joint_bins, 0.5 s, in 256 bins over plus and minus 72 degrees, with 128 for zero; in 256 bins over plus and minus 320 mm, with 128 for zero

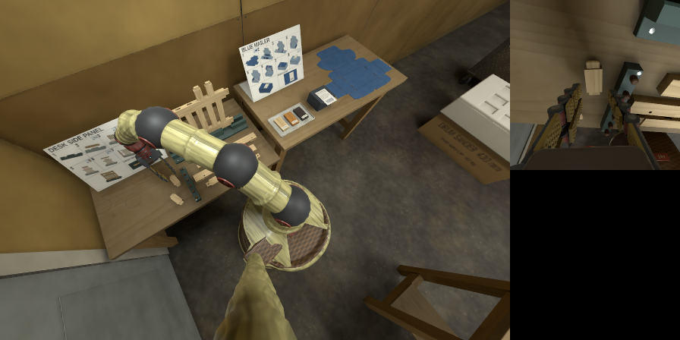R joints -25 52 21 59 8 70 16, 591 306 78, -40 -5 -92, 10 -100 1, 43. Torso joints 188. Base. Camera 25 159 954, 30 -25 -92, -63 -77 1

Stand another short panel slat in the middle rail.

128 131 129 127 129 127 127 83 128 128 128 128
